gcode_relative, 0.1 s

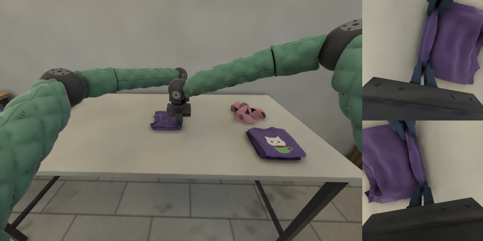R 782 -20 24, 21 -1 -98, -5 -100 0, 7. L 904 -23 25, -18 1 -98, 5 100 0, 8. Base. Camera 153 -5 442, 85 -3 -53, -4 -100 0

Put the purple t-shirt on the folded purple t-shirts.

T1 G91 G1 X-0.1 Y2.3 Z8.2 A0.0 B0.0 C0.0 S4.1
T2 G91 G1 X0.8 Y1.3 Z7.9 A0.0 B0.1 C-0.3 S4.4
